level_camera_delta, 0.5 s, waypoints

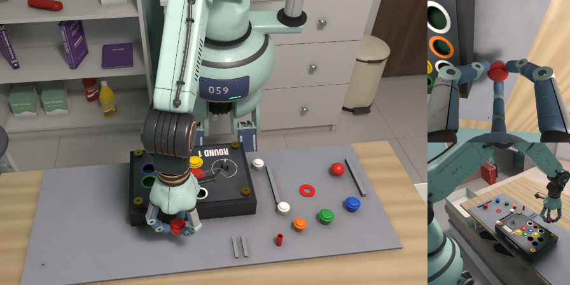R -68 720 498, -1 100 -1, -20 -1 -98, 29, tips 0 -23 146, 19 10 146, -20 11 146. Base. Camera 1583, 0 70 71, 100 -1 0

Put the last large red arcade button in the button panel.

R469472629501487500485t500508497i490494495m510494495
